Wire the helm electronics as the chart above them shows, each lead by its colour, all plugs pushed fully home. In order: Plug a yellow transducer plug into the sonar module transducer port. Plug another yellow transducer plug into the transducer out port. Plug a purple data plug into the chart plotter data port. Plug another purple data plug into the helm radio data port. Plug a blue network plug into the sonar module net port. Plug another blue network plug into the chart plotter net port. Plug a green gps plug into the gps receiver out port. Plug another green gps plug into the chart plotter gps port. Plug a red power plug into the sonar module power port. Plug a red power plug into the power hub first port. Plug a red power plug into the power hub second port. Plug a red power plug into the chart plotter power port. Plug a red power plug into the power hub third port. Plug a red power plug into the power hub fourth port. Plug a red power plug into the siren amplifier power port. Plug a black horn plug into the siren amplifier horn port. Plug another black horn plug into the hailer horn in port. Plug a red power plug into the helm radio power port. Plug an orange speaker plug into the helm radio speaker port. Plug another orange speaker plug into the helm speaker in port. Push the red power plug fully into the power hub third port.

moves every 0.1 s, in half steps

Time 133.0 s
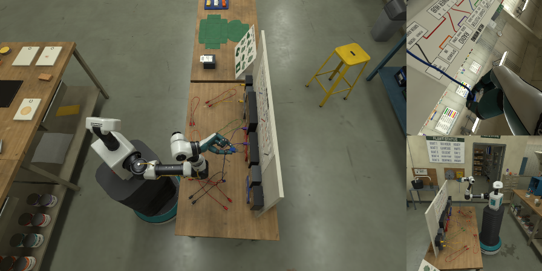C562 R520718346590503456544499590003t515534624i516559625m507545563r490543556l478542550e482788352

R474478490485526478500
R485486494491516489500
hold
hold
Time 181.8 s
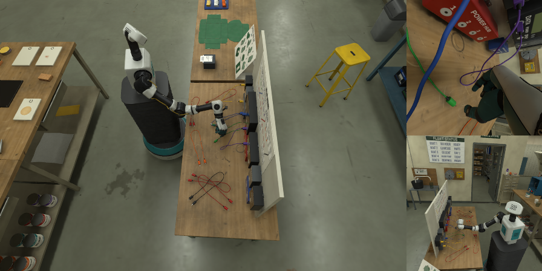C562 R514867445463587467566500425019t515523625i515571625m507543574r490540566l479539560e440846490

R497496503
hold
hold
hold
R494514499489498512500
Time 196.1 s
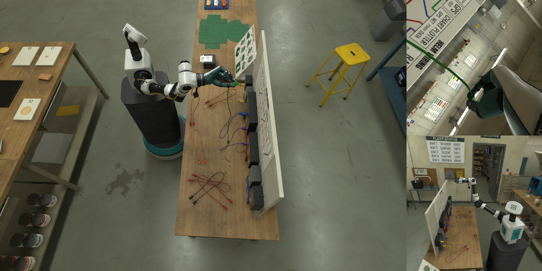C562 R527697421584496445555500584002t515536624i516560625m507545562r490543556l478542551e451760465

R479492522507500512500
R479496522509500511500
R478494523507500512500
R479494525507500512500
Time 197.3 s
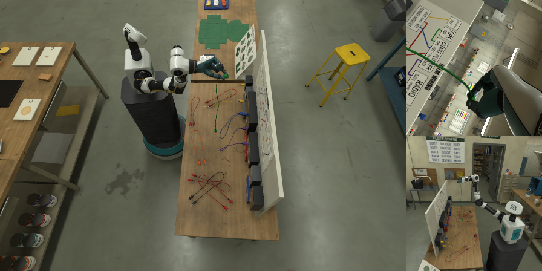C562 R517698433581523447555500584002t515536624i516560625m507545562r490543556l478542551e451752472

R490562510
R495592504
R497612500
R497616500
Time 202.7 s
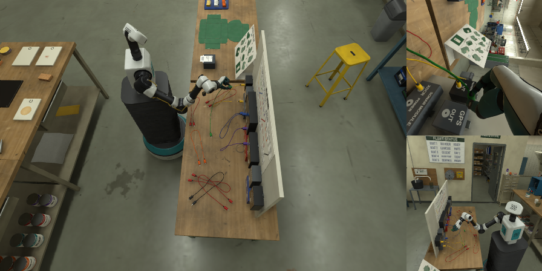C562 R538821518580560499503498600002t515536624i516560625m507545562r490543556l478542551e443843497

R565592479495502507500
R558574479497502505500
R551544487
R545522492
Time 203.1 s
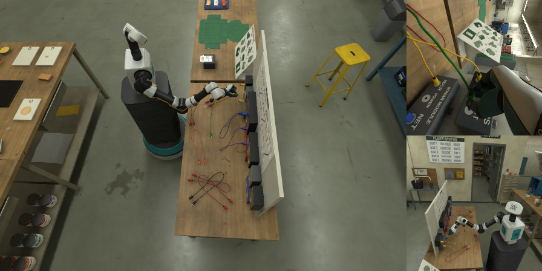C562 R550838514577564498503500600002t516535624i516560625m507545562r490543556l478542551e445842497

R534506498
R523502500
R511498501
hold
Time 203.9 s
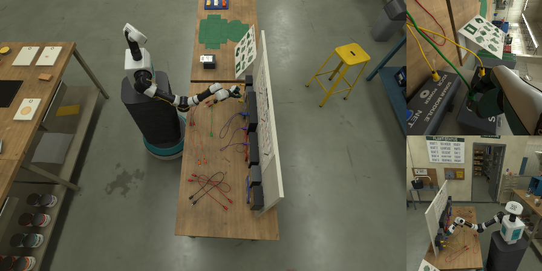C562 R556839514578563497504500600002t516535624i516560625m507545562r490543556l478542551e448838498

R497496500
hold
hold
hold
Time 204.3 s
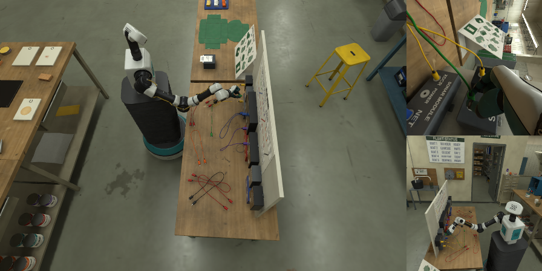C562 R556839514578563497504500600002t516535624i516560625m507545562r490543556l478542551e448838498

R498496501
hold
R503498500498498501500
R507498499500494503500t504533484i507466481
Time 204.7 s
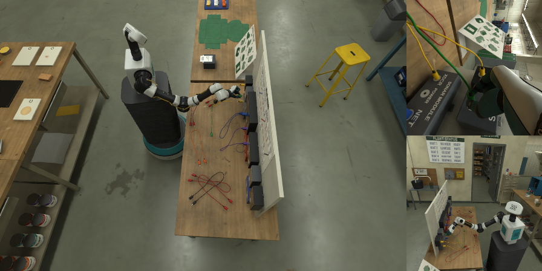C562 R556839513578563497504500600002t516535624i516560625m507545562r490543556l478542551e448838497

R510498500500494503500
R507496499498496501500
R504496502
R504496502
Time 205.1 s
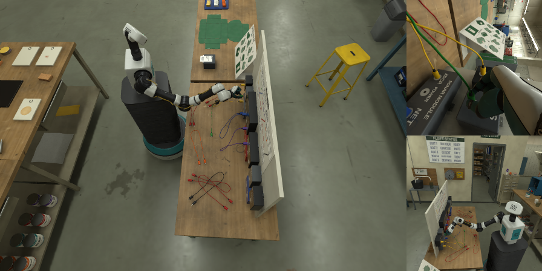C562 R558840513577564499500501600002t515535624i516560625m507545562r490543556l478542551e450835497

R506496501
R507496502
R506496501
R506496501
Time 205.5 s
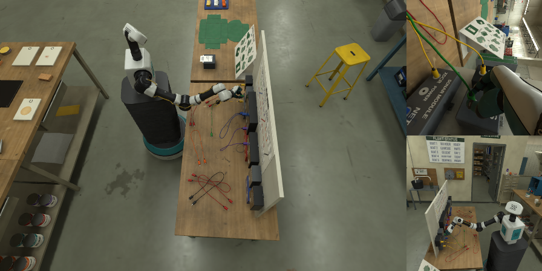C562 R559840513576564500500501600002t515535624i516560625m507545562r490543556l478542551e451834497

R506496501500500500500
R508496501
R508498501
R510496500
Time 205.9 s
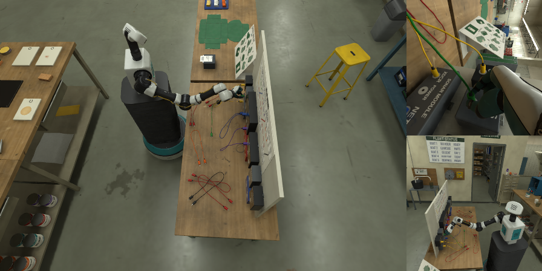C562 R561840513576565500500500600002t516535624i516560625m507545562r490543556l478542551e453832498

R508496501
R497496503
R496498501
hold
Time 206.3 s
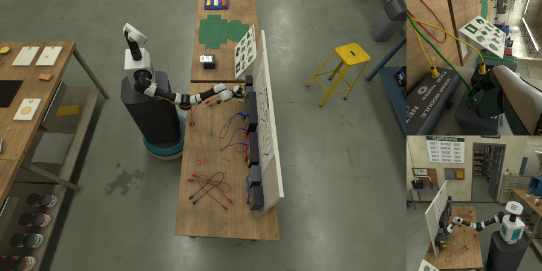C562 R561840513576565500500500600002t516535624i516560625m507545562r490543556l478542551e452832498

hold
hold
hold
R498496501
R503494500500504503500
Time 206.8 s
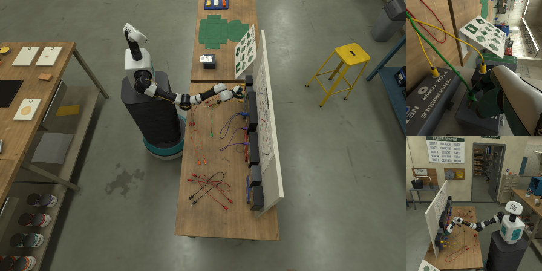C562 R561840513576564500500500600002t516535624i516560625m507545562r490543556l478542551e452832498

R506494501501504504500
R508494501
R512496498
R513496497
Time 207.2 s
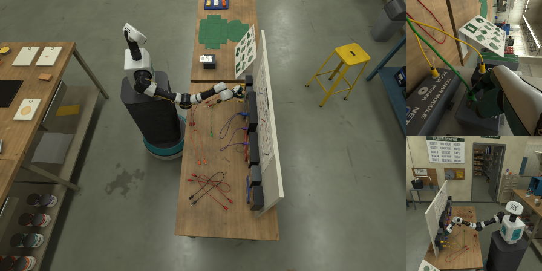C562 R561839513575566499501500600002t517535624i516560625m507545562r490543556l478542551e454830498

R515496496
R515498496
R517498496t501533484
R516498495
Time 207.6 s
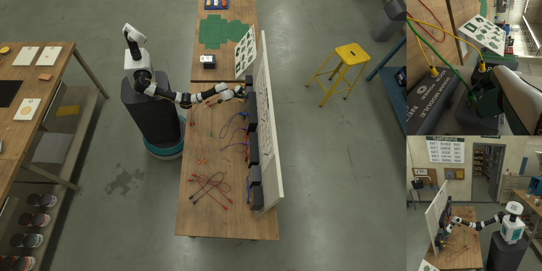C562 R563839513575566499501500600002t517535624i516560625m507545562r490543556l478542551e455829498

R516496495t502534483i506468483
R521496494
R522496492
R525496493
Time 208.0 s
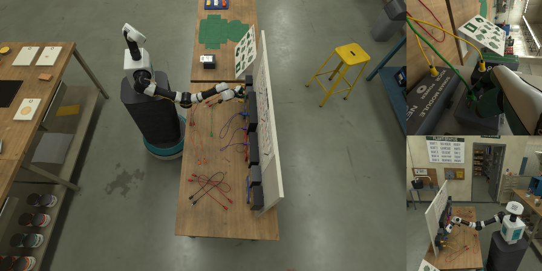C562 R563839513574567500501500600001t519536624i516561625m507545562r490543556l478542551e455827498

R525496493
R504502502500500500500
R501500502499502498500
hold
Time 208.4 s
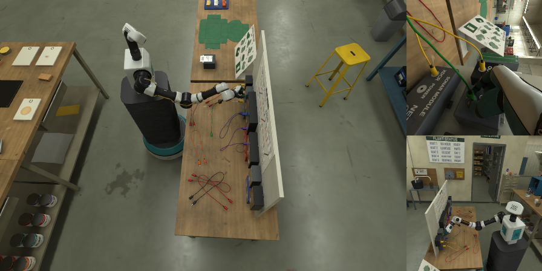C562 R563839513574567500501500600001t519537623i516561625m507545562r490543556l478542551e455828498

hold
hold
hold
R500498503500500500500
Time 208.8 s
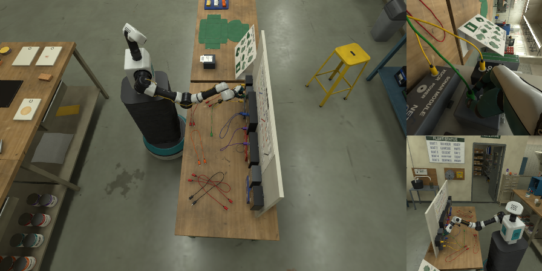C562 R563839513575567499501500600001t519537623i516561625m507545562r490543556l478542551e455828498

hold
hold
hold
R497496503t502533484
hold
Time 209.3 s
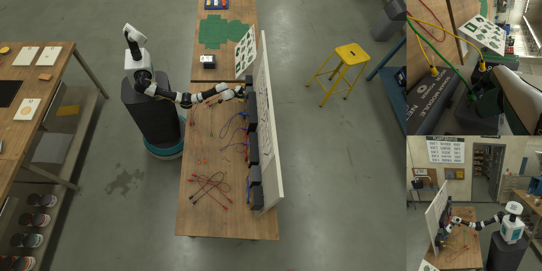C562 R563839513575567499501500600001t519537623i516561625m507545562r490543556l478542551e455829498

hold
hold
hold
R500496500t501519492i504480492
R503498500t500502500i500498500
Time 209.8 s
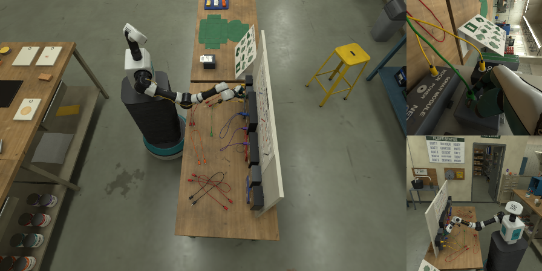C562 R563839513575567499501500600001t519536624i516561625m507545562r490543556l478542551e455829498

R504498499500502497500t500498500i499502500
Rt499496500i498503500
R503498500t498489500i499508500m500500502r500499502l500499501
Rt497488500i500509499m500500504r500498503l500498504
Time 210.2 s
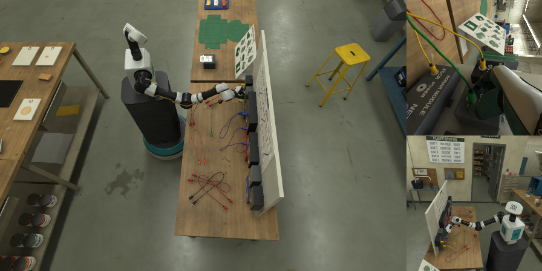C562 R564839512575566499502500600012t518529624i515567625m507545563r490543557l478541551e455829498

Rt497491500i500507499m500499508r500496505l501497504
Ri500504500m499498508r500498506l501499505
Rt497498501i500499501m499499507r500500504
Rr500501503l500500503
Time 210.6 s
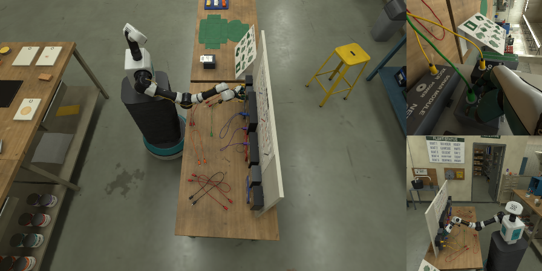C562 R564839512575566498502500600019t517523624i515573626m506543572r490540563l479540557e455829498

Rt497499500i500497500r500500502l500499502
Rm500501501r500500502l500500502
Rt496499500r500500502
hold
R494488502m500500501
R486476501t496499500
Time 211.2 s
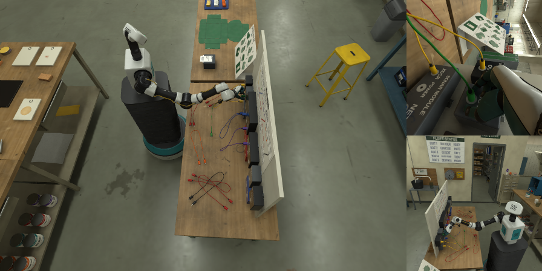C562 R564839512575566498502500600019t516523625i515571625m506544573r490540566l478539559e455829498

R473464498500502500500
R460462491503510503500t500500499
R443470477505524506500t502501500
R427490456509540511500
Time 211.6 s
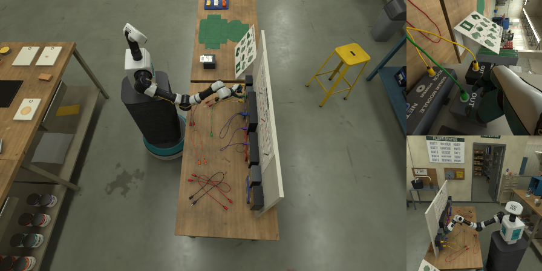C562 R556833510574567494510498599019t513523624i515571625m506543574r490540566l478540559e451834496

R415512442511554514500
R409532432513562516500t501500500
R408546430510564515500
R409554432510566515500
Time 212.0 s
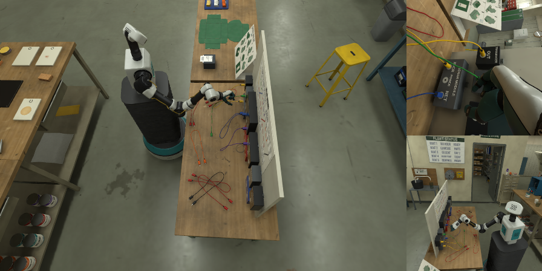C562 R539838496560575473547493588018t515523624i515571625m506543574r490540566l478540559e437848492

R409556432510568515500
R412558429510568512500
R414560428508568514500
R418562427507568512500
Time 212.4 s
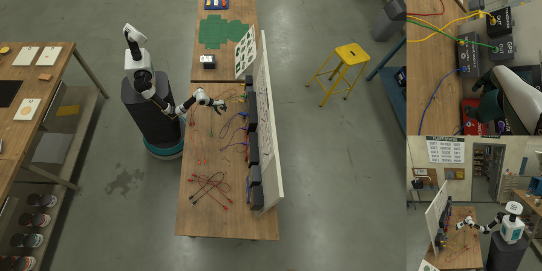C562 R520850481537582457582494557018t515523624i515571625m506543574r490540566l478540559e422858489

R421564427506568511500
R426566426506568508500
R436560436503562507500
R452546449502548506500
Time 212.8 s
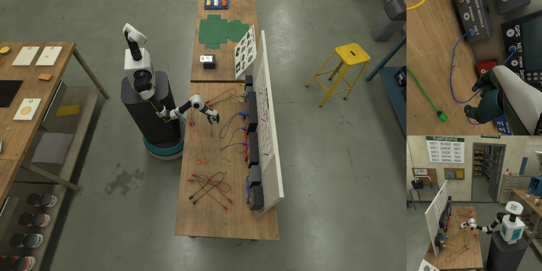C562 R507862469514586451598496520018t515523624i515571625m506543574r490540566l478540559e410863485

R468530469501530504500
R484512487500514503500
R496502498
hold
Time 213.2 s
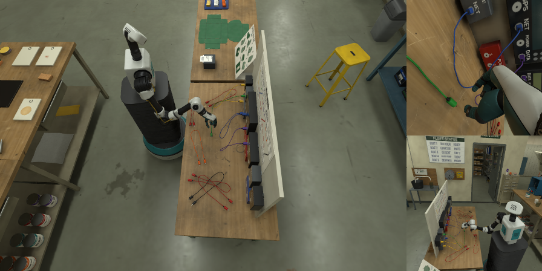C562 R501867463502587450600499502018t515523624i515571625m506543574r490540566l478540559e407863484

hold
R498496501500500500500
hold
R497504500494500499500
R498520494480500501500
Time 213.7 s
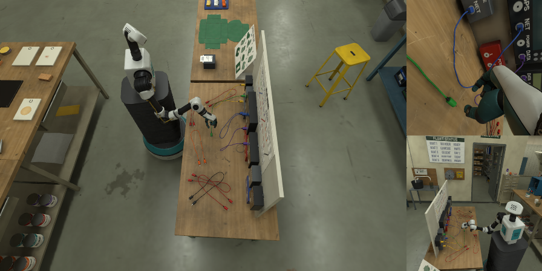C562 R501868462502585448600499502018t515523624i515571625m506543574r490540566l478540559e407864484

R497538490466498499500
R496548485456496499500
R496548485459496500500
R496542488469498499500
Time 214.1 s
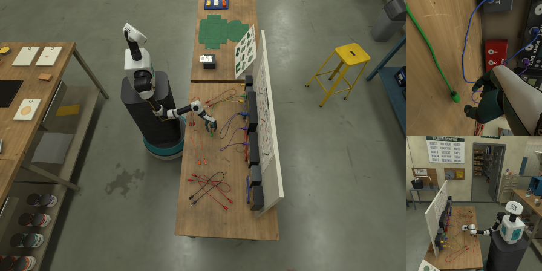C562 R500877459503569427600500504018t515523624i515571625m506543574r490540566l478540559e401867492

R498536494482498499500
R499530498
R498526501497500500500
R498524501
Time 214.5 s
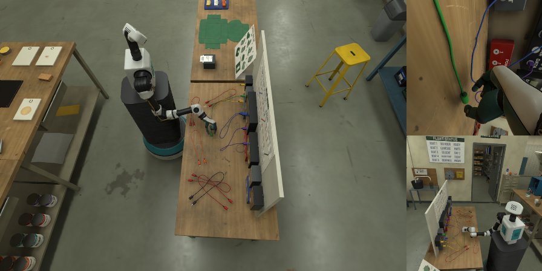C562 R500884458503564423600500504018t515523624i515571625m506543574r490540566l478540559e398868493

R498522501
R498514501
R498506501
R498500501
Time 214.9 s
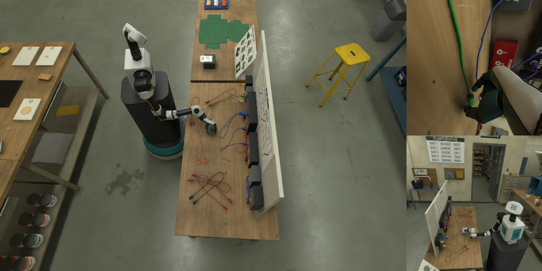C562 R500887458503564423600500504018t515523624i515571625m506543574r490540566l478540559e398868494

R498498501
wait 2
Rt500505500i500495500
hold
Ri500495500
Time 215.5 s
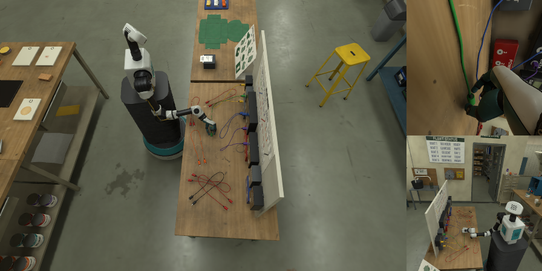C562 R500887458503564423600500504014t515527624i515567625m506543574r490540566l478540559e398868494

Rt500504500i500495500
Rt500504500i500495500
Rt500504500i500495500
Rt500504500i501494500
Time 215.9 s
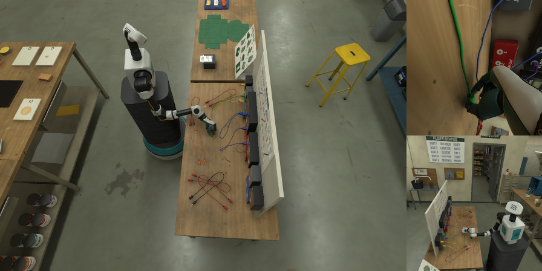C562 R500887458503564423600500504006t515531624i515562626m506543574r490540566l478540559e398868494

Rt500504500i501494500
Rt500505498i501494498
Rt502519493i503481492m500500497r500500498l501500498
Rt504531486i506470484r500500497
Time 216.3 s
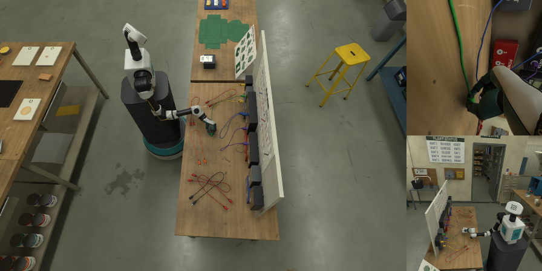C562 R500887458503564424600500504003t515533624i516559625m506544573r490540565l479540558e398868494

Rt504535483i506468482m500500497l501500497
Ri507468482m500500497r500500497
Rm500500497r500500497l500500498
Rt505534484m500500497l500500498
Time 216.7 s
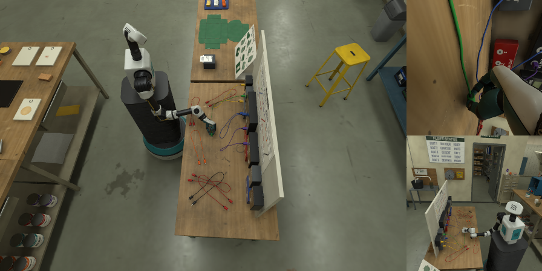C562 R500887458503564423600500504002t515534624i516559625m506544569r490540561l479540555e398868494

Rm500500497r500500497l500500498
hold
Rm500500497r500501497l500501498
R498484501
R500468503m500500497l500501498
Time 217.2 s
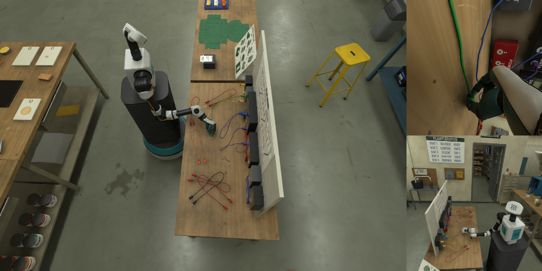C562 R500886458503564424600500504002t515534624i516558625m506544566r490541558l479540553e398868494

R505448509500492500500m500500497r499501498
R511438514501482502500
R523428525503464503500
R534420537504448505500
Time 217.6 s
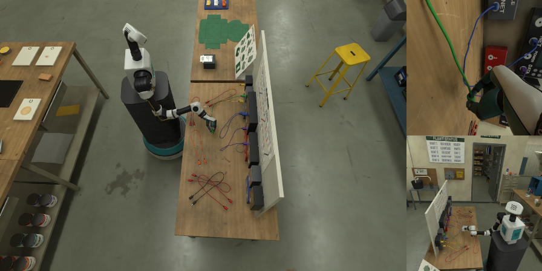C562 R503875460512565425599501516002t515534624i516558625m506544563r490542556l478541551e400867492

R542416543502438506500m500501500r500502499l500501499
R546418545501436504500
R551422544501434504500
R555426543500434503500
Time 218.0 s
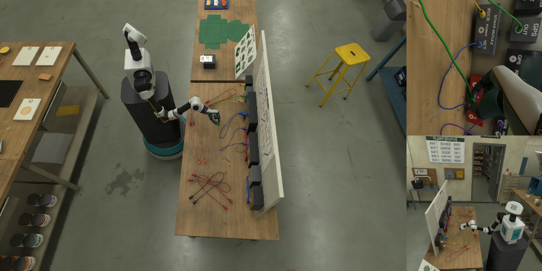C562 R513860469540566437583504556003t515534624i516558625m506545563r490543556l478542551e407863484

R561428544500434503500
R565434543500434503500
R569438542501432502500
R571442538503432497500
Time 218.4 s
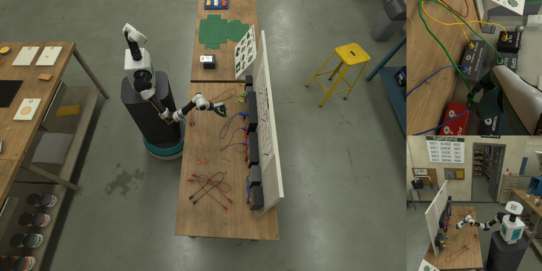C562 R527847478563567460549506587003t515534624i516558625m506545563r490543555l478542550e421854474

R573448534506434495500
R575452532508438494500
R570462526508448494500
R561476518506464495500
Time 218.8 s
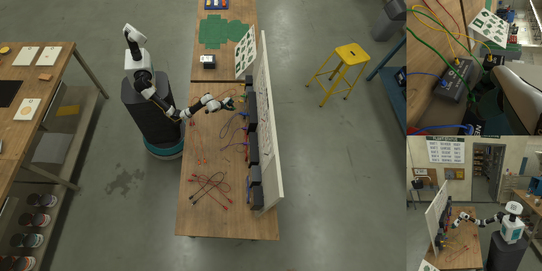C562 R543838486576565491510502600003t515534624i516558625m506545563r490543555l478542550e437841472

R550494508503480497500
R544504503t506534483i507468483
R532506502502498499500
R521504501
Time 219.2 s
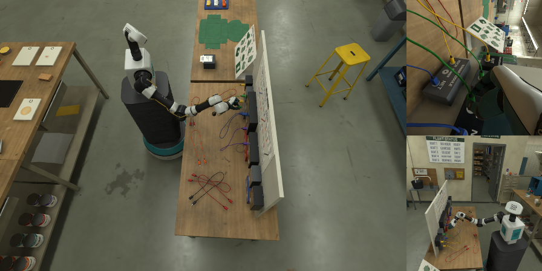C562 R552839487577564499501500600003t515534624i516559625m506545563r490543555l478542550e445834476

R508500501
hold
hold
hold
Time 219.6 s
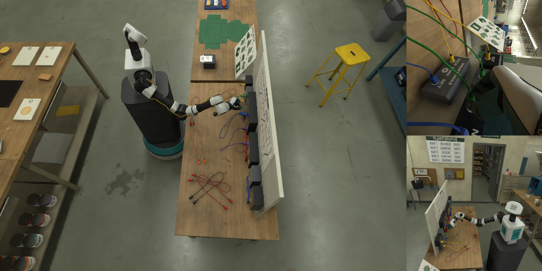C562 R554839487577564500501500600003t515534624i516559625m506545563r490543555l478542550e446833476

R501498502
R506498501500502503500
R510496500498504504500
R508494501
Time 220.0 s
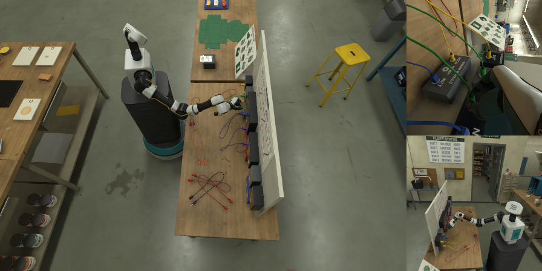C562 R556840486576565498502500600003t515534624i516559625m506545563r490543555l478542550e447832478

R507496502
R504496502500500500500
R506496501
R506494501
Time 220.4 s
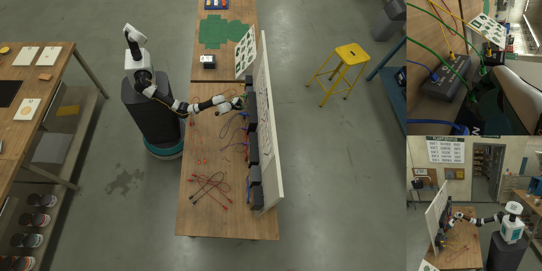C562 R557840486576566498502500600003t516534624i516559625m506545563r490543555l478542550e449830479

R504496502
R504496502
R507498502
R508496501
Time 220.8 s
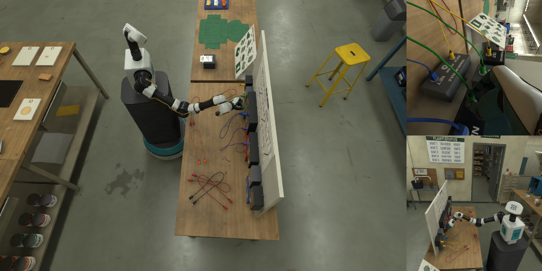C562 R558840486575566498502500600003t516534624i516559625m506545563r490543555l478542550e450829479

R508496501
R497498503
hold
hold
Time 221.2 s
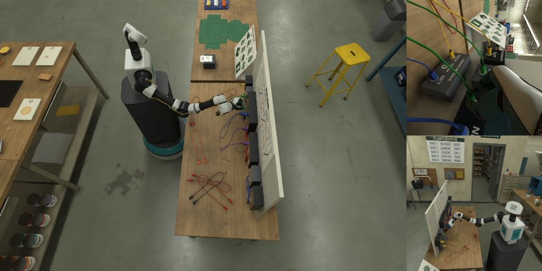C562 R558840486576565498502500600003t516534624i516559625m506545563r490543555l478542550e450829479

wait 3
R497496503
R500494500500500503500
R503492500501500504500
R506492501501500504500
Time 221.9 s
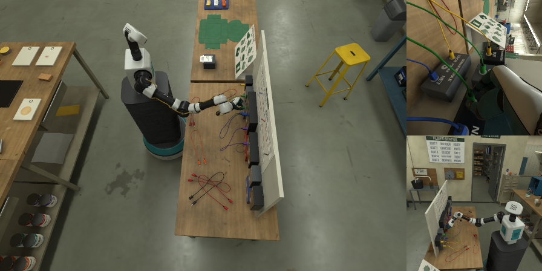C562 R559839486574567498502500600003t516534624i516559625m506545563r490543555l478542550e451828480

R507496499
R510496497
R512496498t503533484i507467482
R513496497
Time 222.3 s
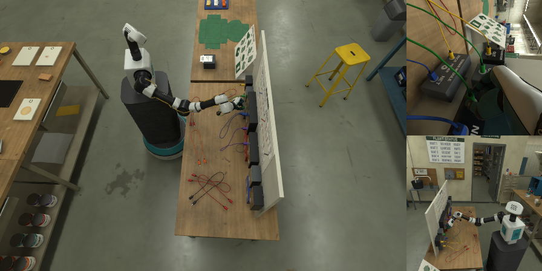C562 R559839486573568499502500600002t517534624i516559625m506545563r490543555l478542550e452826480

R515496496
R517496496
R517496496
R517498496
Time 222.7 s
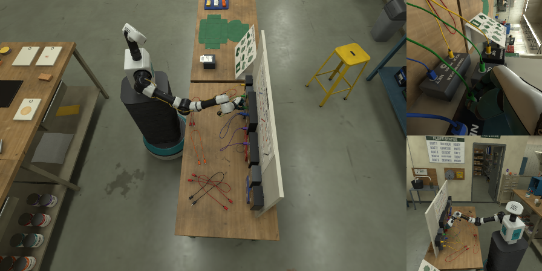C562 R561839486573568499502500600002t518534624i516559625m506545563r490543555l478542550e454824481

R516496495
R519496495
R522496495
R523498494
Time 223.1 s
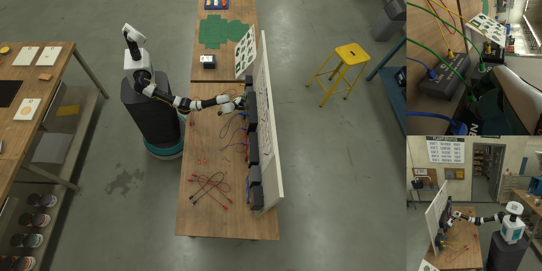C562 R561839486573568499501500600002t519534623i516559625m506545563r490543555l478542550e455822481

R525498493
R504502502500500500500
R501500502499502498500
hold
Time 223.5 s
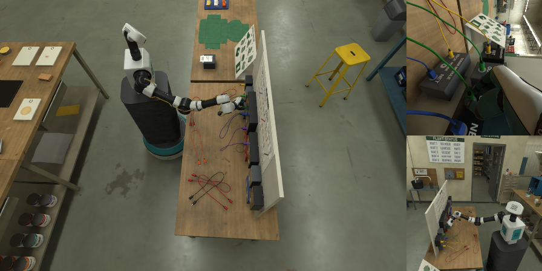C562 R561839486573568499501500600002t520535623i516560625m506545563r490543555l478542550e455822481

R506500501
hold
hold
R501498502500500500500
